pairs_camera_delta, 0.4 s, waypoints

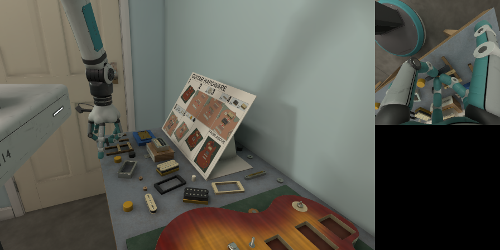R -296 63 807, -4 92 39, 90 -13 41, 8, tips 0 -12 133, 101 -33 138, 7 10 133, -7 10 132, -102 -33 138. Camera 428, 4 -92 -39

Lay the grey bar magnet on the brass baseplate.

position x=+20 y=-26 z=+10 grip=-8 thumb thumb_x=+0 thumb_y=+2 thumb_z=-2 index index_x=+0 index_y=+0 index_z=+0 middle middle_x=-1 middle_y=-2 middle_z=-1 ring ring_x=+1 ring_y=-2 ring_z=-2 little little_x=-1 little_y=+0 little_z=+0
